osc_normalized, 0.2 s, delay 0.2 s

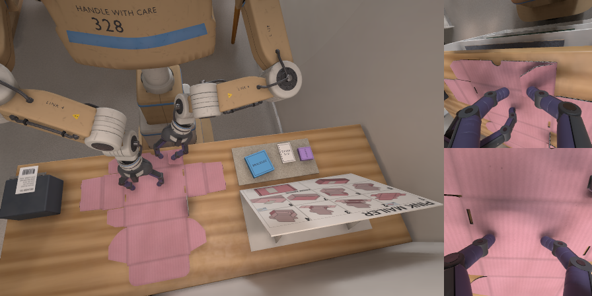R 421 -65 19, 22 1 -98, -1 100 1, 68, tips 0 -42 146, 0 42 146. L 337 16 39, 22 -40 -89, 10 92 -39, 25, tips 0 21 146, 0 -21 147. Base. Camera 618 104 754, -37 13 -92, 16 98 7

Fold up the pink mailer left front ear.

[0.000, 0.000, 0.000, 0.000, 0.000, 0.000, -0.25, 0.000, 0.000, 0.000, 0.000, 0.000, 0.000, 0.002, 0.005, 0.006, 0.000, 0.000, 0.000, 0.61, 0.000, 0.006, -0.001, 0.000, 0.000, 0.000, 0.000, 0.000, 0.000]
